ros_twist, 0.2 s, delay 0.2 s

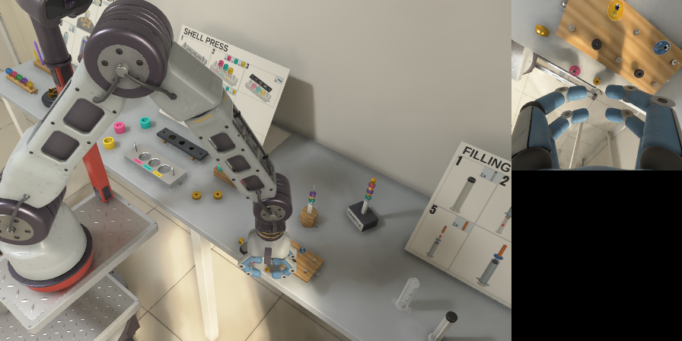R 666 298 832, 0 0 -100, 84 55 0, 23, tips 18 -20 130, 18 19 131, -18 20 131, -18 -20 131. Camera 965 -155 1697, -43 57 -71, 79 62 2

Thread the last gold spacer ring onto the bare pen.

twist: {linear: {x: 0.000, y: 0.001, z: -0.031}, angular: {x: 0.04, y: 0.00, z: 0.00}}
gripper: {position: 0.023}
thumb: {thumb_x: 0.000, thumb_y: 0.000, thumb_z: 0.000}
index: {index_x: 0.000, index_y: 0.000, index_z: 0.000}
middle: {middle_x: 0.000, middle_y: 0.000, middle_z: 0.000}
ring: {ring_x: 0.000, ring_y: 0.000, ring_z: 0.000}
